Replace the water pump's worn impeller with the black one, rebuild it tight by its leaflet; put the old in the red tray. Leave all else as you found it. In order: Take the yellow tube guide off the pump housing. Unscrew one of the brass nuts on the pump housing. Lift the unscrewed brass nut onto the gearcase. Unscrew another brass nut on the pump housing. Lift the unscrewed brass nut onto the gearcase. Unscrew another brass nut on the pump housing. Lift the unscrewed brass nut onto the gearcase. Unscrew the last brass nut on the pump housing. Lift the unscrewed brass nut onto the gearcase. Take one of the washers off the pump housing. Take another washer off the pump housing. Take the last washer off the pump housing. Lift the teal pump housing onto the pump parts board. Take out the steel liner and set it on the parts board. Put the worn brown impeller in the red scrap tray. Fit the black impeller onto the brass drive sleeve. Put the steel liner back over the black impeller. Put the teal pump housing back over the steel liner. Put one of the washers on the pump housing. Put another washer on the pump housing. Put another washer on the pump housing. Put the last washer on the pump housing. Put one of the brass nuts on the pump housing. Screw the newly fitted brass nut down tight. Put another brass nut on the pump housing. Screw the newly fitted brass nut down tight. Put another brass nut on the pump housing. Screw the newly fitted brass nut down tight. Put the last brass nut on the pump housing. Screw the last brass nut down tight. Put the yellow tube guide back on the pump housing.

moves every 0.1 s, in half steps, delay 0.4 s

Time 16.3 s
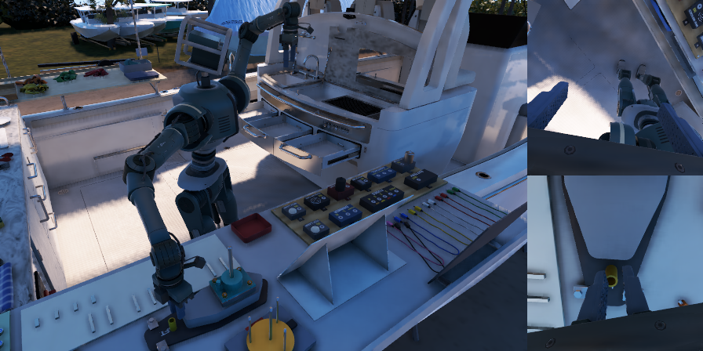C531 R445699406500600499576500435019e408624469 L527585644500600500470500405110e479559695

R567478534500516500500
R552486534501518499500
R537492529501516499500
R517496517500510500500
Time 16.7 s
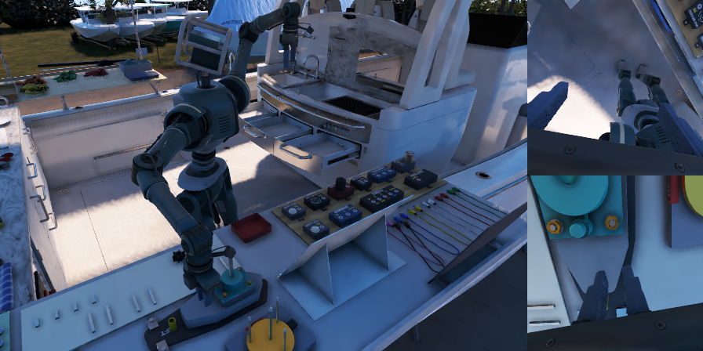C531 R463693411499600499566500425019e416622467 L527585644500600500470500405110e479559695

R505500506
hold
hold
hold
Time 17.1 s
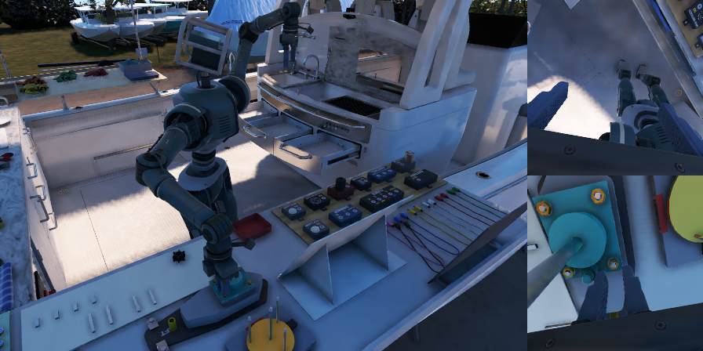C531 R472691417499600499557500418019e417621467 L527585644500600500470500405110e479559695

hold
R500512500500484500500
R500526500500466500500
R500530500500462500500
R500528500500460500500
R500516500500454500500
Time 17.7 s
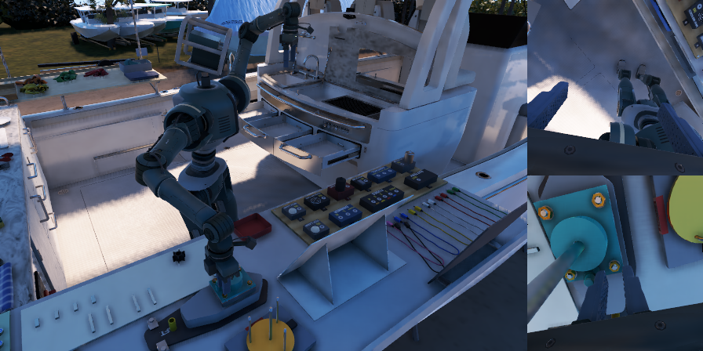C531 R472692417499600500561500421019e417621467 L527585644500600500470500405110e479559695

R500504500500452500500
R500500500499470499500
hold
hold
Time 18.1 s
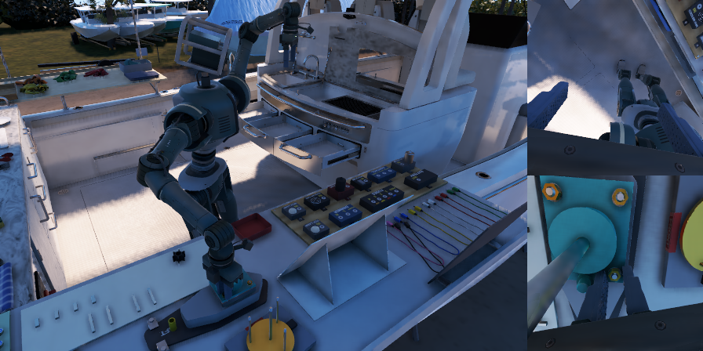C531 R472698418499600500583501444019e419622467 L527585644500600500470500405110e479559695

R500500500501500501481
hold
R500500500500500500500
hold
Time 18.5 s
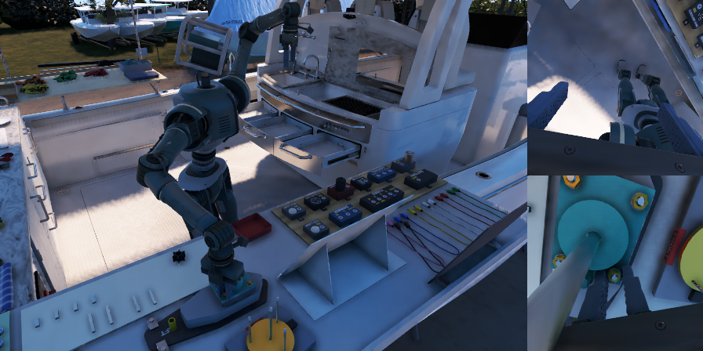C531 R472697418500600499590500456019e418622467 L527585644500600500470500405110e479559695

hold
hold
R501500499499458499500
R501500499499418499500
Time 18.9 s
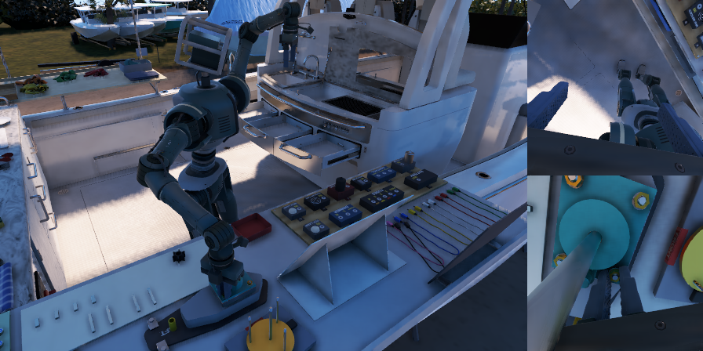C531 R472697418499600500590501456012e419622467 L527585644500600500470500405110e479559695

R501500499500404500500
R501500499500416500510
R501500499500490500506
R500502500500568500500
R499500501500602500500
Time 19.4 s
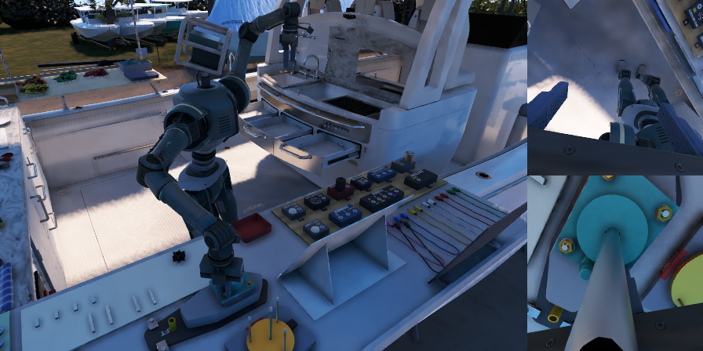C531 R472697418499600500600501504012e419623467 L527585644500600500470500405110e479559695

R499500501500610500500
R500500500500610500500e501494499
R500500500500594500482
R500500500500518500500
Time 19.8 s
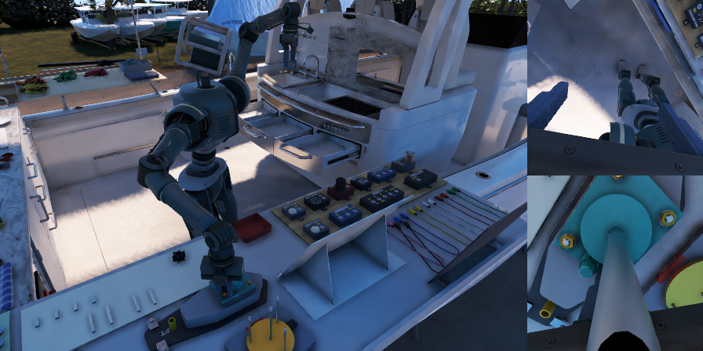C531 R472697418499600500597500475018e418623467 L527585644500600500470500405110e479559695

R501500499500434500500
R501500499500396500500
R501500499500390500500
R501500499500390500500
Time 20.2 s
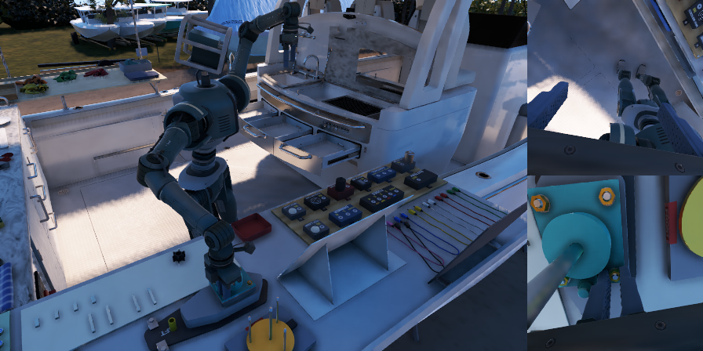C531 R472697418499600500570500428012e419622467 L527585644500600500470500405110e479559696

R501500499500406500510
R501500499500484500506
R501500499500566500500
R500500500500602500500
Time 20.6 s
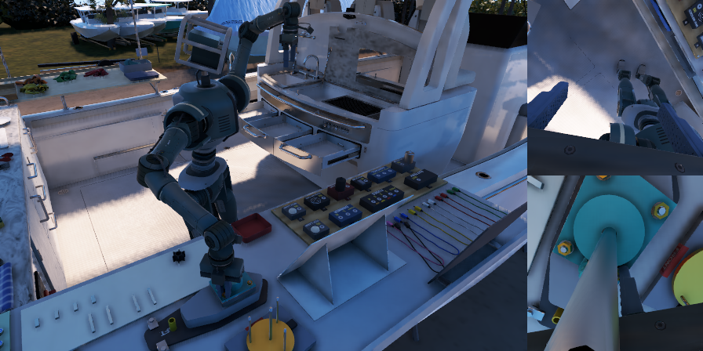C531 R472697418499600500600501501012e419623467 L527585644500600500470500405110e479559696

R499500501500608500500e500494500 Le500502500
R499500501500610500500
R501500501499594499482
R500502500500516500500
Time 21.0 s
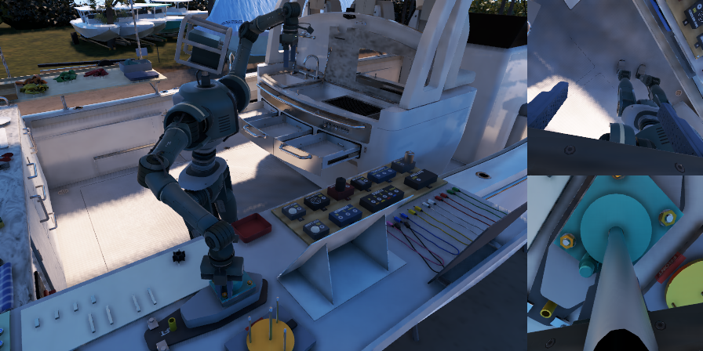C531 R472697417499600500597501474018e419623467 L527585644500600500470500405110e479559696

R501500499500434500500
R501500499500398500500
R501500499500390500500
R501500499500390500500
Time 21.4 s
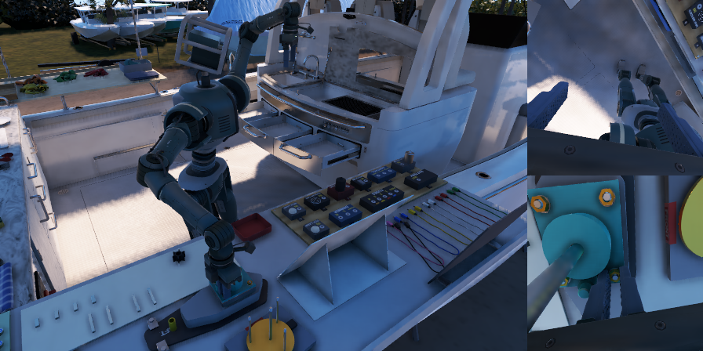C531 R472697418499600499570500429012e419622467 L527585644500600500470500405110e479559695

R501502499500406500510
R501502499500482500506
R500500500500564500500
R500498500500602500500e500494500 Le500502500
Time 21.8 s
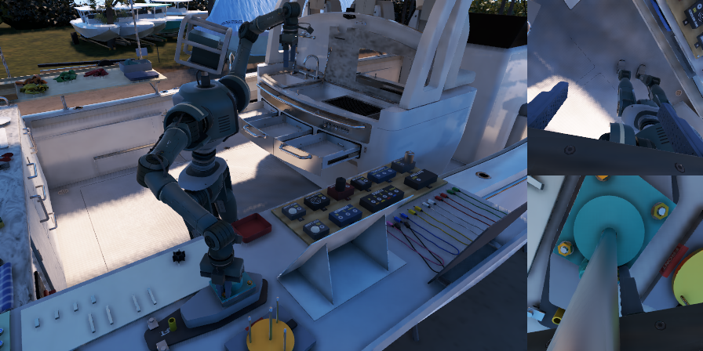C531 R472697418499600500600501501012e418623467 L527585644500600500470500405110e479559695

R499500499500610500500
R501500499499610499500
R499500501500594500491
R499500501501516499500
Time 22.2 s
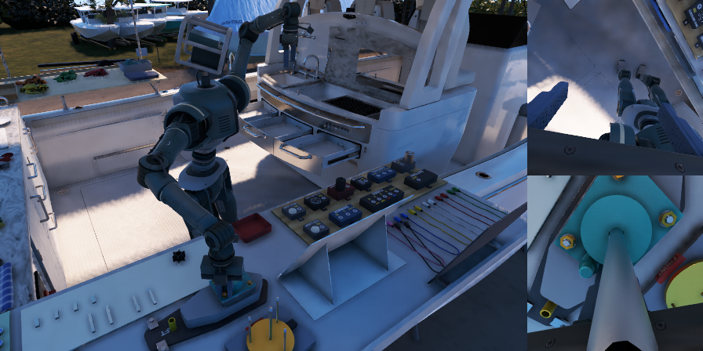C531 R472698418499600500597501475018e419623467 L527585644500600500470500405110e479559695

R501500499500434500500
R501500499500398500500
R501500499500392500496
R501500499499390499500
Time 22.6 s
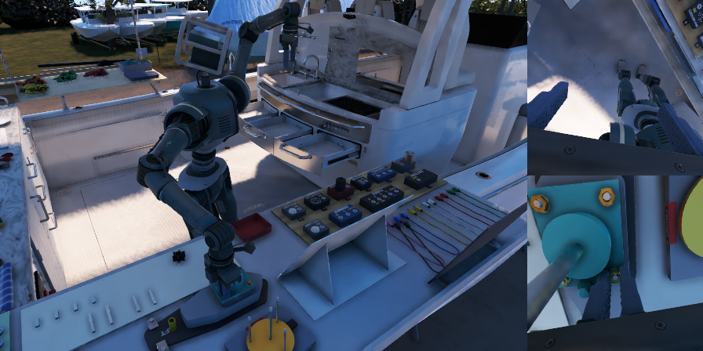C531 R472697418499600500570500429012e418623467 L527585644500600500470500405110e479559695

R501500499499404499510
R501500499500482500506e503494500 Le500502500
R500500500500566500500
R500498500500604500500
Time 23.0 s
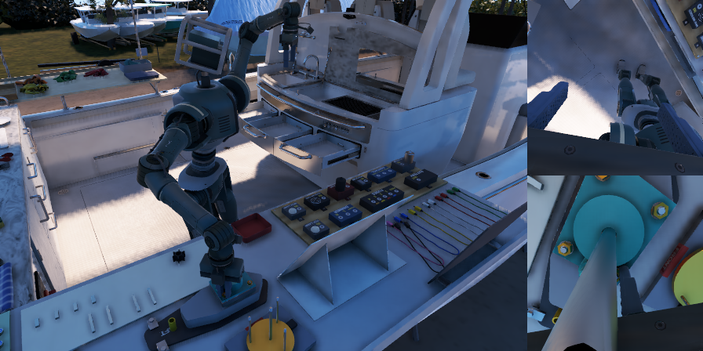C531 R472697418500600500600500501012e418623467 L527585644500600500470500405110e479559695

R499500501500610500500
R500500500500610500500
R500502500500594500491
R500500500500516500500
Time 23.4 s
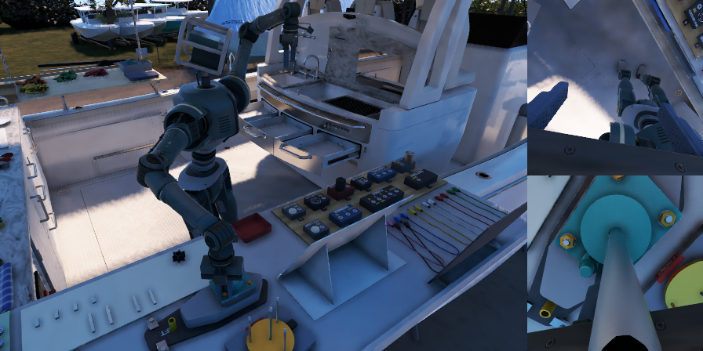C531 R472697418500600500597500474018e419622467 L527585644500600500470500405110e479559695

R501500499500434500500
R500500500500398500500
R501500499500390500496e500496500
R501500499500390500500
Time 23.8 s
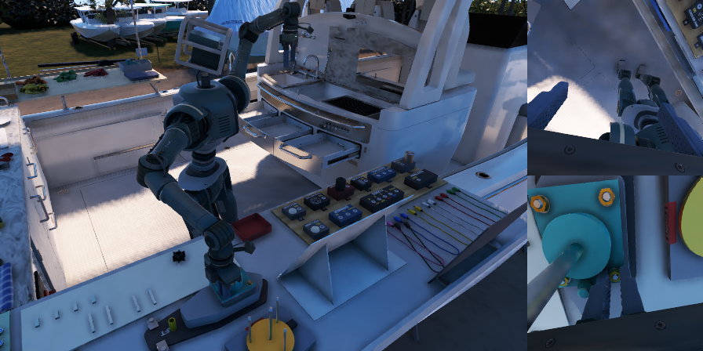C531 R472697418499600499570500429013e418623467 L527585644500600500470500405110e479559695

R501500499500406500510
R501500499500484500506
R500500500500566500500
R500500500500602500500
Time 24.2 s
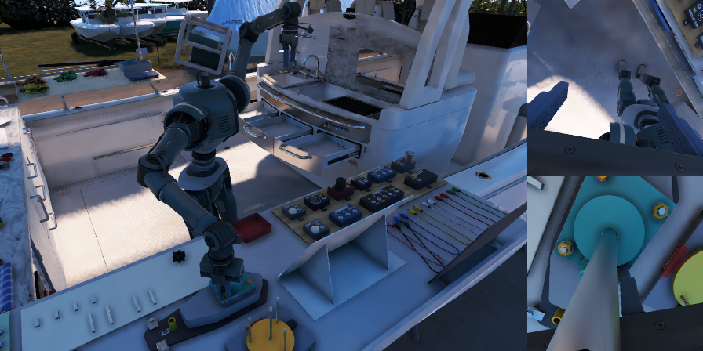C531 R472697418499600500600501501012e419622467 L527585644500600500470500405110e479559696

R499500501500608500500
R500500500500610500500
R500500500500594500491
R500500500500516500500e500494500 Le500502500
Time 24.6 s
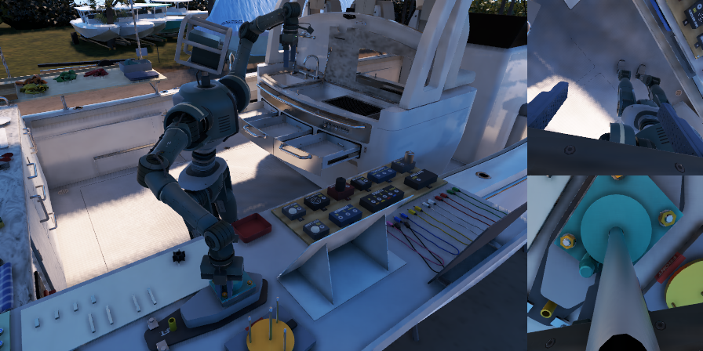C531 R472697418499600500597501474018e419623467 L527585644500600500470500405110e479559696

R501500499499434499500
R501500499500398500500
R501500499500390500496
R501500499500390500500
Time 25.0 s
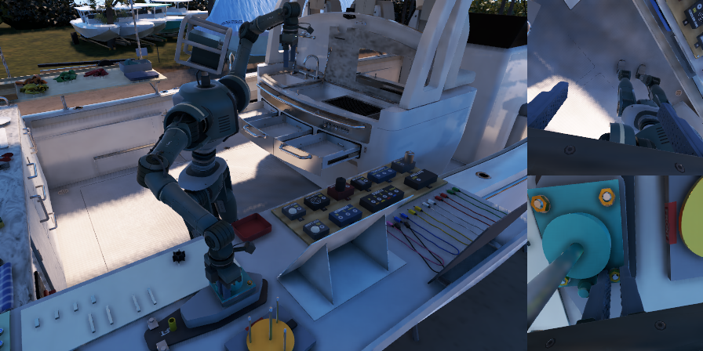C531 R472697418499600500570500429013e419622467 L527585644500600500470500405110e479559696

R501500499499406499510
R501500499499484499506
R501500499500566500500
R500500500500602500500
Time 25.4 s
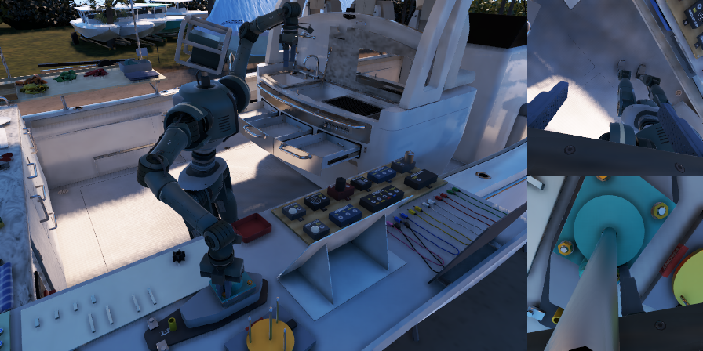C531 R472697418499600500600501501012e419623467 L527585644500600500470500405110e479559695

R499500501500608500500e501494499 Le500502500
R499500501501610499500
R501500499501596499491
R499502499500518500500
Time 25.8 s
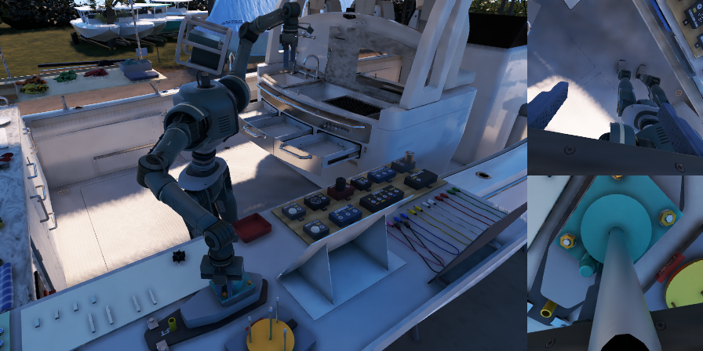C531 R472697418499600499597500474018e418623467 L527585644500600500470500405110e479559695

R501502499499434501500
R500502500500396500500
R501502499500388500496
R501502499500390500500
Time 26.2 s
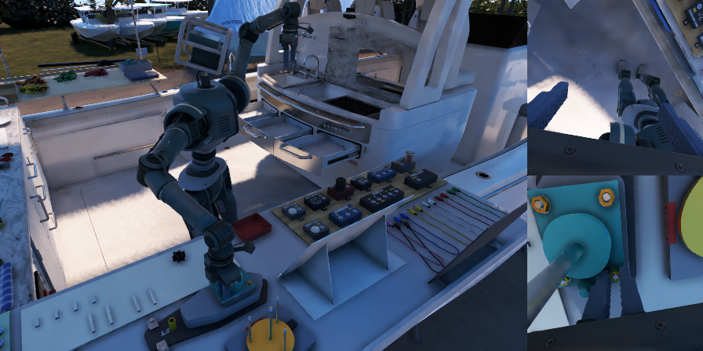C531 R472697418500600500570500428013e419622467 L527585645500600500470500405110e479559695

R501502499500398500500
R501502499499436499500
R501502499499478499500
R501502499500496500500
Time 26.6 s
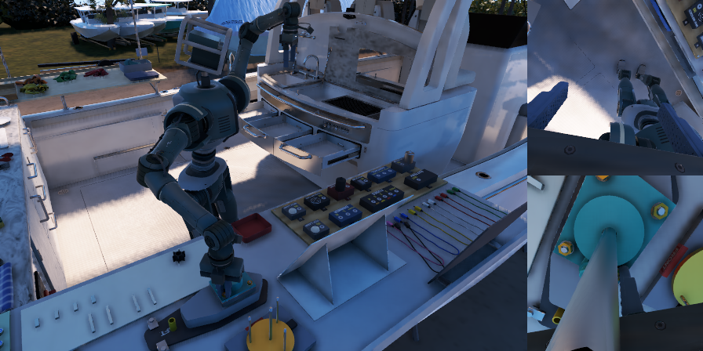C531 R472697418499600500600501501012e419623467 L527585645500600500470500405110e479559695

hold
hold
R501502499500546500510
R501502499500592500506
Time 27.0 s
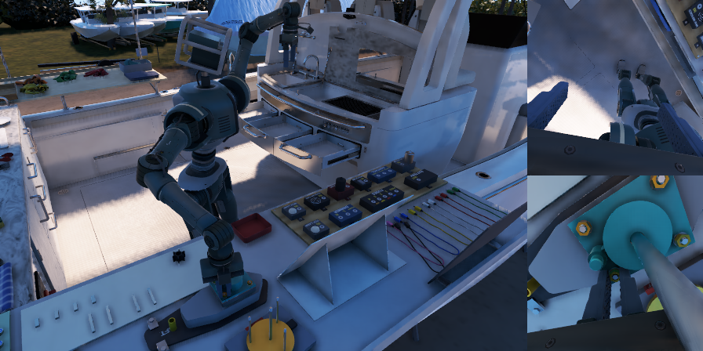C531 R472697418499600500596501529012e418623467 L527585644500600500470500405110e479559695

R500500500500608500500e500494500 Le501500499
R499498501500610500500
R501498501499610499500
R499502501500594500491
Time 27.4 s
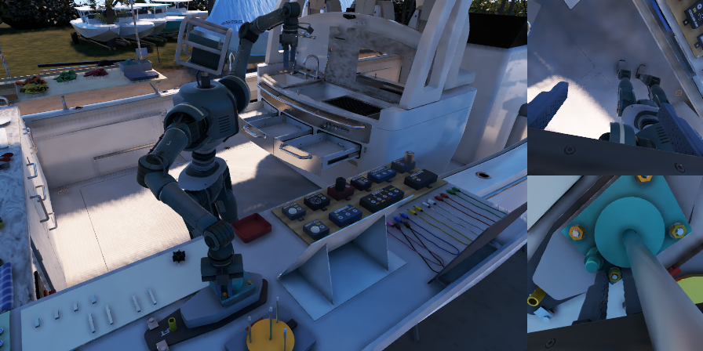C531 R472697418499600500600501495021e419623467 L527585644500600500470500405110e479559695

R500500500500516500500
R500500500500434500500
R500500500500398500500
R500500500500392500496
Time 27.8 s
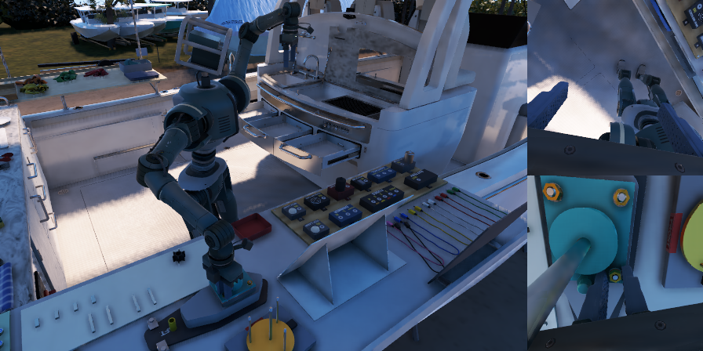C531 R472697418499600499567500425013e418622467 L527585644500600500470500405110e479559695

R500500500500390500500
R500500500500404500510
R500500500500484500506e503494500 Le501500499
R500500500500566500500
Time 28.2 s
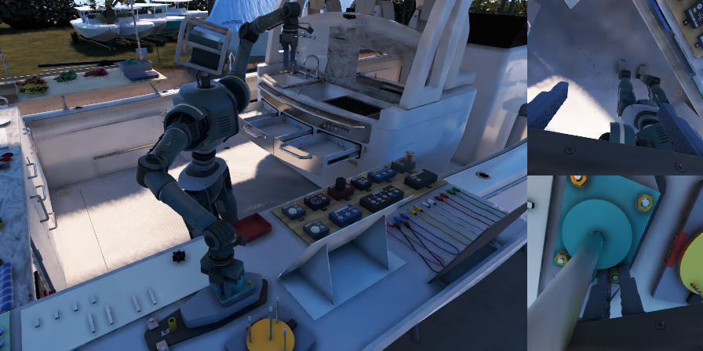C531 R472697418500600500598500480012e418623467 L527585644500600500470500405110e479559695

R501500499500602500500
R499502499500610500500
R500500500500610500500
R500500500500594500491
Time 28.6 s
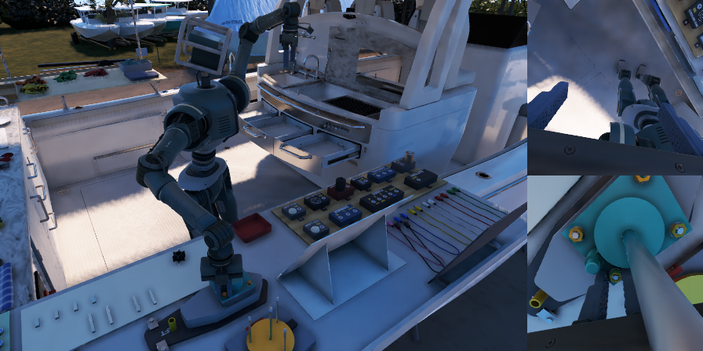C531 R472697418500600500600500495018e418622467 L527585644500600500470500405110e479560695

R500500500500516500500
R500500500500434500500
R500500500500398500500
R500500500500390500496
